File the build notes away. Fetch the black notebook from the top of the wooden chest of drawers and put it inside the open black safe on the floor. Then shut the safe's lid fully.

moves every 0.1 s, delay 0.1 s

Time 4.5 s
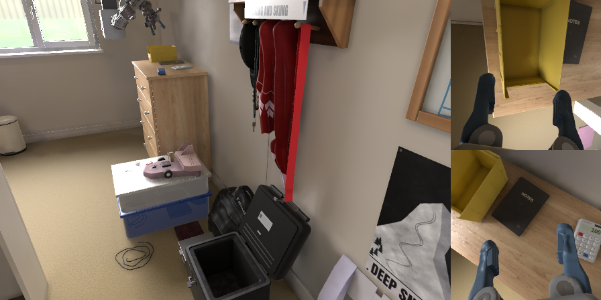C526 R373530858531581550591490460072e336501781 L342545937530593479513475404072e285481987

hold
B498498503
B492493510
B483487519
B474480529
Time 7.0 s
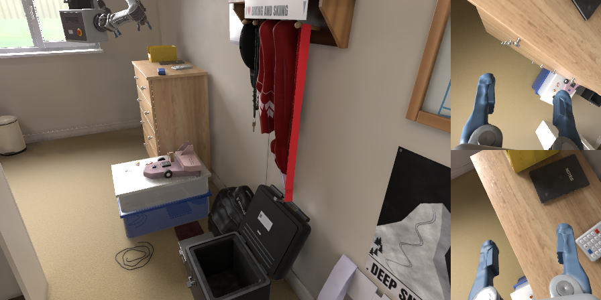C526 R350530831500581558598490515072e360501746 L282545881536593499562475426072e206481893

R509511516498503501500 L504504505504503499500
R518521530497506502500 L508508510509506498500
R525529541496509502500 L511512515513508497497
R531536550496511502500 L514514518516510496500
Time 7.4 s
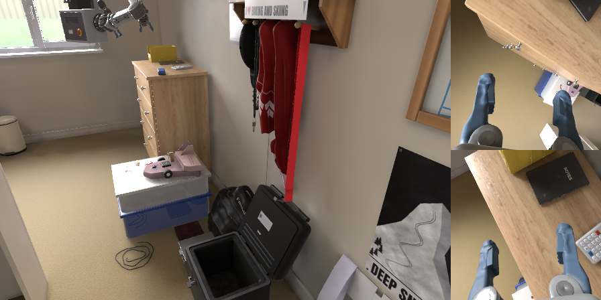C526 R353534836500583556599492511072e360499749 L283547883538593502559478422072e207481893

R534539554495512502500 L515516520518511496496
R535540556495513503500 L515517519519512496500
R535541556495513502500 L516517518519512496500
R534542557496513502500 L515518516519512495500
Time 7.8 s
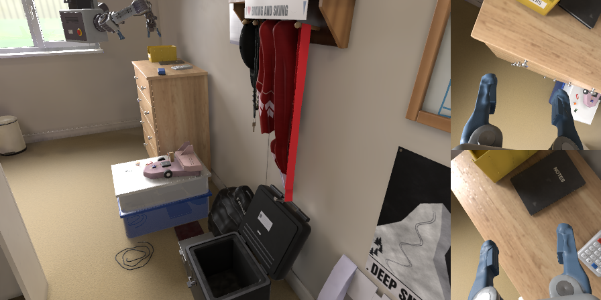C526 R364546853504586551600496499072e363492765 L288552889543589515548491413068e212481894

R533544556496512502500 L514518515519512495497
R532545555496512502500 L514519512520512495500
R532547553496512502500 L513519511520512496500
R531547551496511502500 L513518509519511496500
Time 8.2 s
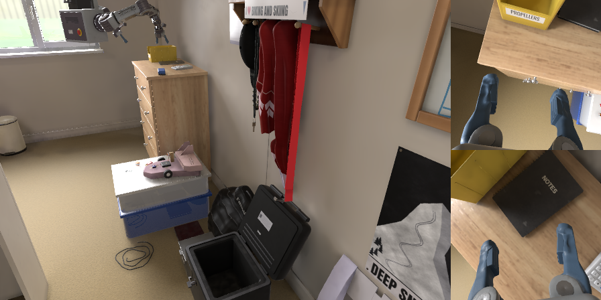C526 R375559870508589545599499486072e362493787 L293558893550583526536508407065e217484895

R529546548496510502500 L512517508517510496500
R522538539497508501500 L509513506513509497500
R516528529498506500500 L506510504509506497500
R509516517 L503506502505504498500
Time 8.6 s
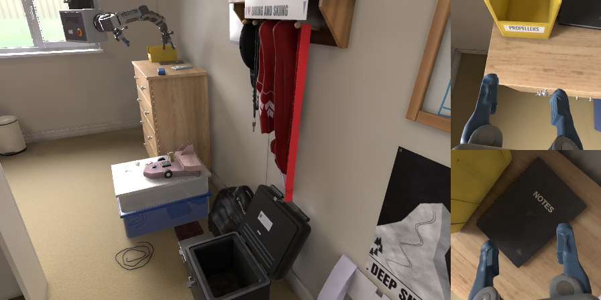C526 R383573884509591540597500476072e356502809 L296563896556575534527523406065e221487897

R505508509 L502503501503502499500
hold
hold
hold
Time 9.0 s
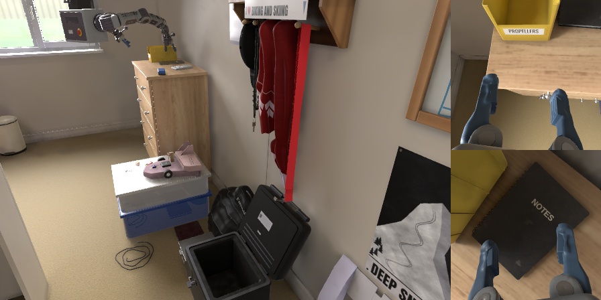C526 R385576887511591539597500474072e353507815 L297564896558573536525526407065e222489897

hold
R500508503 L501500500502501499500
R501519506 L502499500504502499497
R502537511500501500500 L503499500508505498500
R503550514 L505499499512508498500
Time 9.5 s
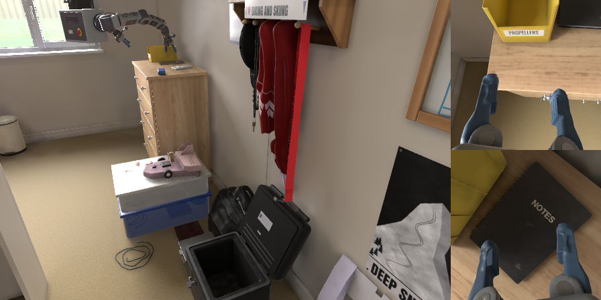C526 R385579889511591539597500474072e352509817 L297564896559572537524528407065e222489897

R503553513 L506499499515510497500
R502547510501500500500 L507499499517511496500
R500534507 L508498499517511496500
R500524503 L508499498518511496500
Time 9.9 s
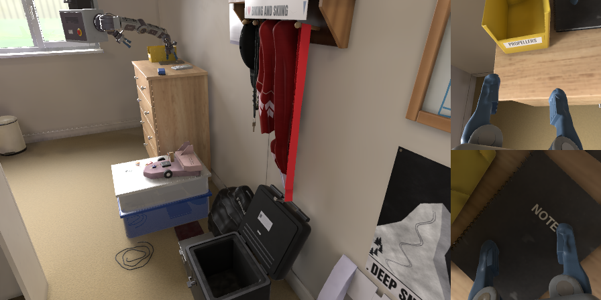C526 R386595892510592539596501473072e344525824 L299563896565563541515542411062e223490898

R498515499501501500500 L507500496518512496500
R491510493500502500500 L506501493518512495497
R478510485498502501500 L503503490518512495500
R464509476496502501500 L501505487518512495496
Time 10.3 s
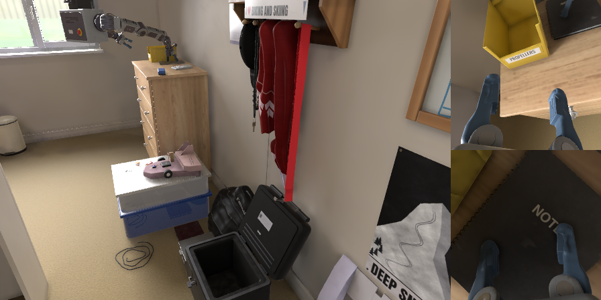C526 R387597893512591541596500472072e342530825 L302563895574552543507558419059e224493899

R451509469495502502500 L498507483517511496500
R444508465496502502500 L496507481516510496500
R446507465496502502500 L496507481515509496500e546510491
R449507466496502502500e518492476 L496506483515509496500e554523490
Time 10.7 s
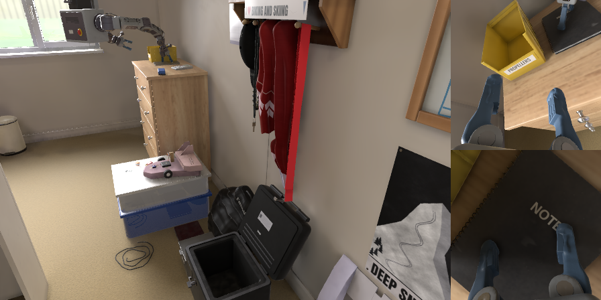C526 R374597885513592537595500468072e354521814 L302565890581540542501572430057e226497900

R452507467496502502500 L496507483514509497497e538547497
R451507466496503502500 L497508481514509496500e493588513
R448507464496503502500 L495510481516508495500e462608514
R444507461495504502500 L492514481518508494500e450608505
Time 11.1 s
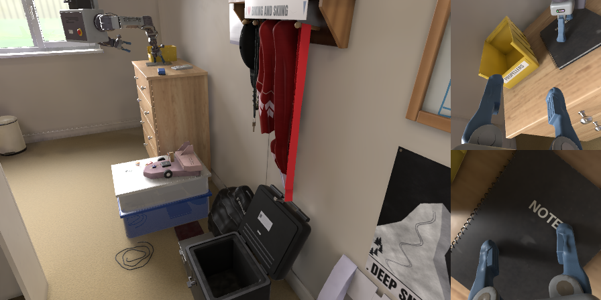C526 R360597876513593534593500464072e359519807 L302568883587533538496580441054e237509899

R441507460495504502500 L490516480520508494497e457591492
R443507461495504502500 L491521475521509494500e466576483
R448507464496503502500 L492525470520510494500e473563479
R457507470496503502500 L494529466519511495500e477554476
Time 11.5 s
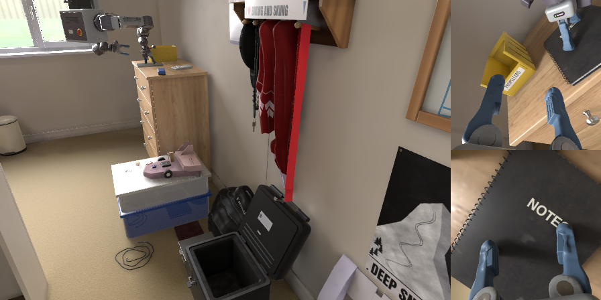C526 R342598865514594530591500459072e360518805 L300574876592521535495591458051e224539899

R468506477 L495533463519512495497e480548474
R479503484 L496536462519512496500e482544472
R488498490 L497540461518512496500e484541469
R494486495 L498542461517512496500e486537468
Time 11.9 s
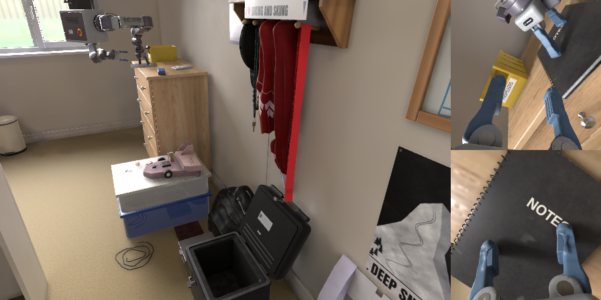C526 R333598858513595528590500457072e360518807 L298584865596509526497598479048e217555891

R499470499501500500500 L500542464516511496500e488533467
R504454503504500498500 L501536470513509497500e491526471
R508445504506500497500 L500528478510507498497
R508447505507500497500 L500518485
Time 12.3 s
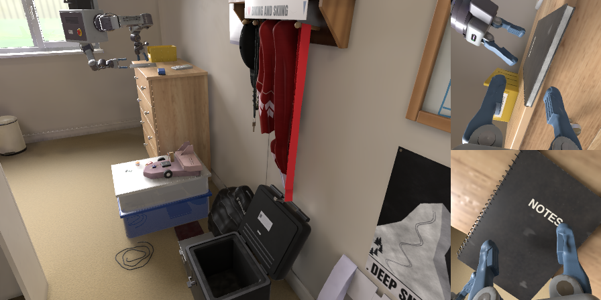C526 R333588858514595530590500457072e360514806 L298596854599501516500600496048e213567881

R507456505506500497500e501468489
R505470503504500498500e499473492 L500504497
Re498484497
hold
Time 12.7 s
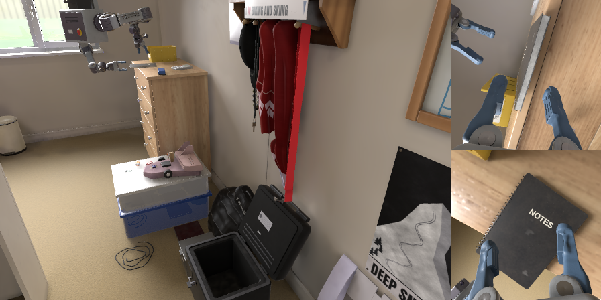C526 R335575859516592535590500457072e361504802 L298600851599499514501600499045e213569878

hold
R500499500
L500500500501500500500
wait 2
L501500500
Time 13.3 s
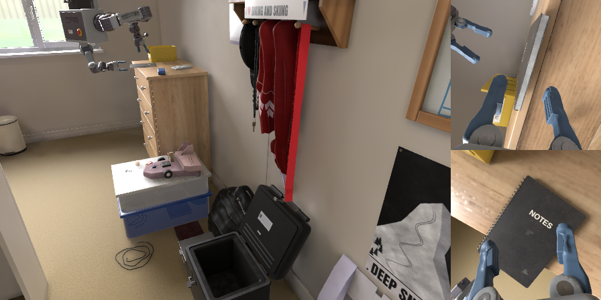C526 R335574859517592536590500457072e360503802 L298600851599499513501600500045e213569878

L506501500500498500500
L512501500500495501495e505508489
L524501500500491501500
L534501501500489501487
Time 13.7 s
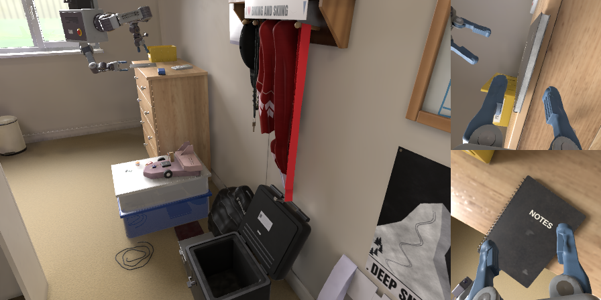C526 R335574859517592536590500457072e360503802 L300600851599500516500600500045e214570877

L539501504
L538500506499495501496
L529500507
L521500506
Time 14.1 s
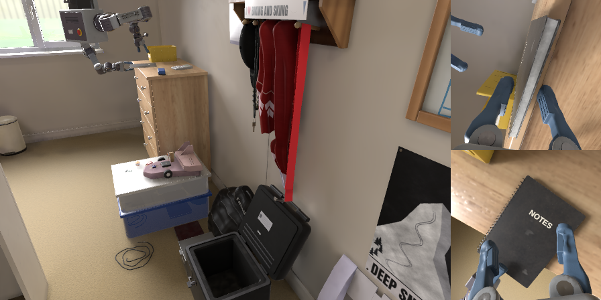C526 R335574859517592536590500457072e360503802 L312600852597500525500600500031e221573871

hold
L506500502500500500500
hold
L501500500500500500470
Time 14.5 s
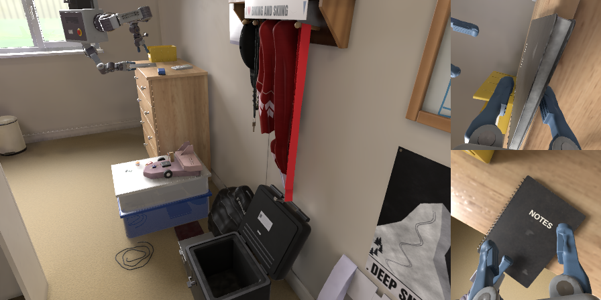C526 R335574859517592536590500457072e360503802 L316600853597501525499600500031e224573870

L500500500
hold
hold
hold
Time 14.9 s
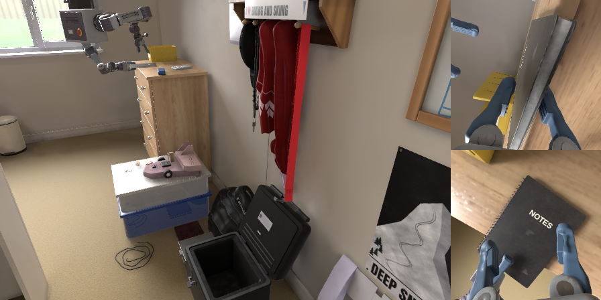C526 R335574859517592536590500457072e360503802 L316600853597501525499600500023e224573870

hold
hold
hold
hold
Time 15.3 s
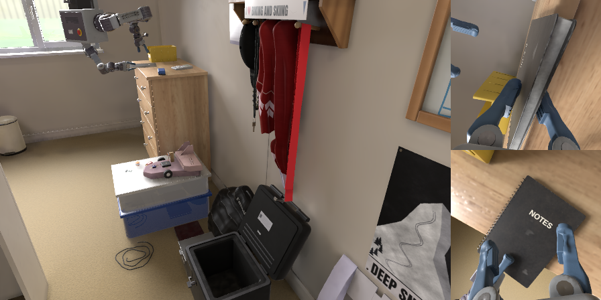C526 R335574859517592536590500457072e360503802 L316600853597501525499600500013e224573870

hold
hold
hold
R504489496502496500500 L499494500
R509478491504493500500 L499487500
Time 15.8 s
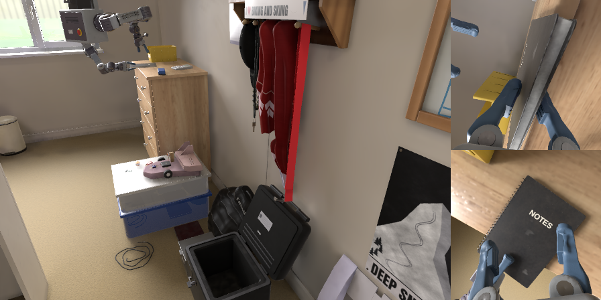C526 R335574859517592536590500457072e360503802 L316600853597501525499600500012e224573870

R515463485506488500500 L499472499
R520452480507484499500 L499457499
R522445477508481499500 L497444499e497488519
R524443475508480499500 L496435500501500498500
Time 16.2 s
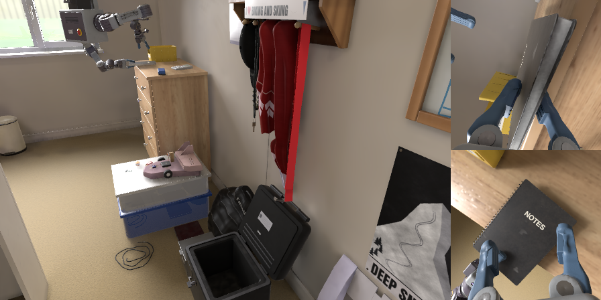C526 R339565855513590542594502467072e364499790 L315594853597502525498600499012e224571874

R524442474508479500500 L496430501
R525443474509479500500 L496429503501501499500
R525445473509478500500 L495431511500504501500
R526448473510478500500 L493435520500508503500
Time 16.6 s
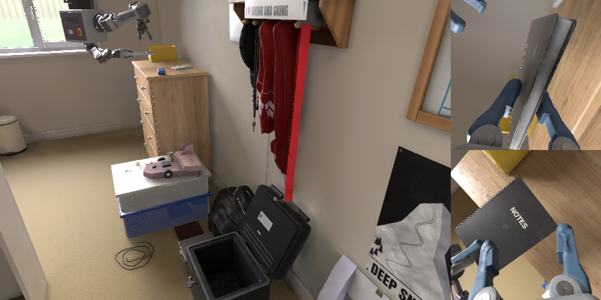C526 R346547847503586552599503489072e365499767 L314573853597503525497600499012e224566881

R526451472510478500500 L491443532500513506500e469425559
R526454472510478500500 L490452542500517508500
R524457473509479500500 L489463549499518510500
R522461475508480500500 L487472552499516512500
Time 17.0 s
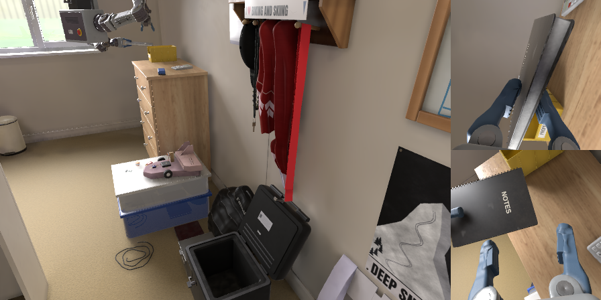C526 R354531838490580560599502513072e363503752 L312555861599508512492600500012e217546897

R518469480507484500500 L488482545498512512500
R513478485505488500500 L490488535498508510500
R508487491 L494493522
L498495512499502503500
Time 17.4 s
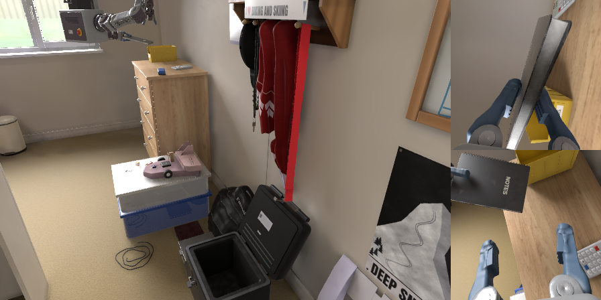C526 R360520831479575563595500531072e361504748 L309547874598519496481598501012e202520904

hold
L500499502500500499500
L500499501
hold
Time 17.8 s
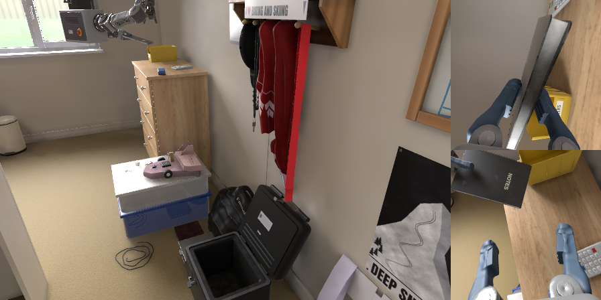C526 R361518830477574563594500534072e361504748 L308546877597522494478598501012e201517903

hold
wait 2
B500499499
B500495496
B500488492
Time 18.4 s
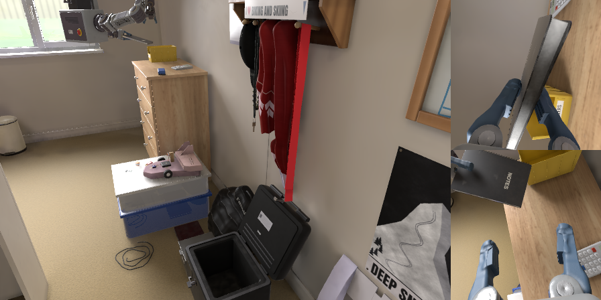C526 R361519830477574563594500534072e361504748 L308546877597522495478598501012e201517903

B499481487
B499475482
B498469478
B498463475
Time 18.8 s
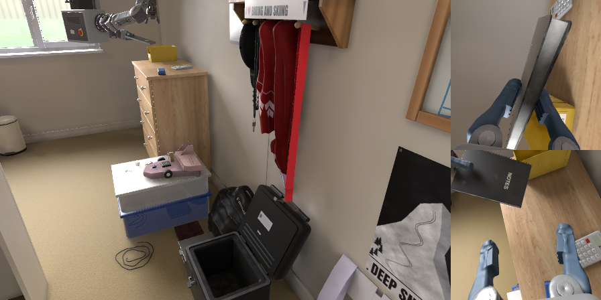C526 R368519821480574564595500530072e365504740 L317546871597522491478598502012e210517901

B498458471
B497453467
B496448463
B496444460
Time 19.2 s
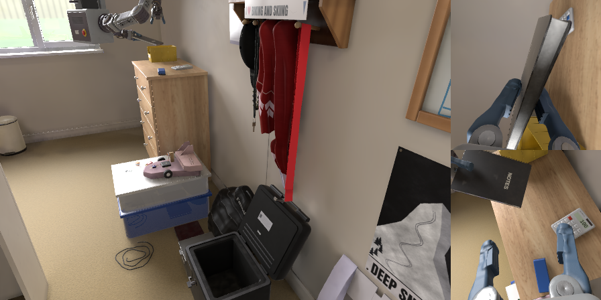C526 R383519800485574566598500522072e373504719 L337546854596522483479598504012e233517893

B496440458
B495436456
B495433453
B495431451
